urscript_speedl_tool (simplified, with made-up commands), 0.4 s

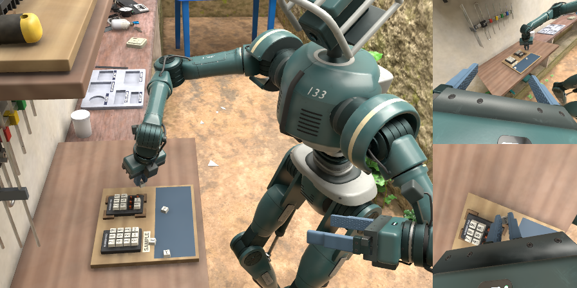R -198 833 942, -22 94 26, 77 0 64, 14. L 201 543 498, -84 30 46, 55 44 71, 110. Base. Camera 900, 2 60 80, 100 -3 0

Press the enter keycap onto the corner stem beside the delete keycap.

right: speedl(in_tool([-0.012, -0.030, -0.021, 0.57, 0.00, -1.58]), a=5)
right: rq_move(234)
left: speedl(in_tool([0.000, 0.000, 0.000, 0.00, 0.00, 0.00]), a=5)
left: rq_move(0)
set_base([0.000, 0.000, 0.000])
